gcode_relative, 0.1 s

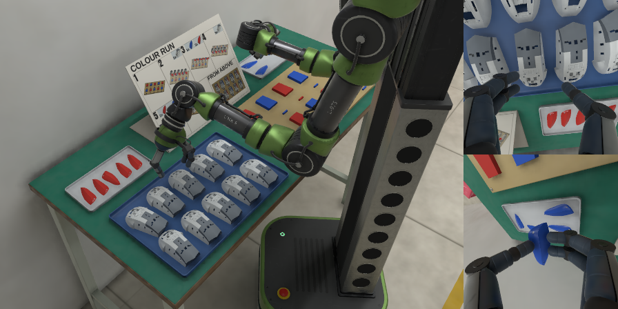R 258 -494 109, -5 -58 -81, 67 58 -46, 17, tips 0 -18 129, 12 17 130, -12 17 130. L 515 96 73, -1 5 -100, 75 66 2, 67, tips 0 42 145, 12 -41 147, -12 -41 147. Base. Camera 292 1016 1050, 4 -71 -70, -100 -6 0

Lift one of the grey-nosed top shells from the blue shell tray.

T1 G91 G1 X0.0 Y0.0 Z0.0 A0.0 B0.0 C0.0 S14.6
T2 G91 G1 X-0.2 Y-0.7 Z0.0 A-0.1 B0.1 C0.0 S66.8
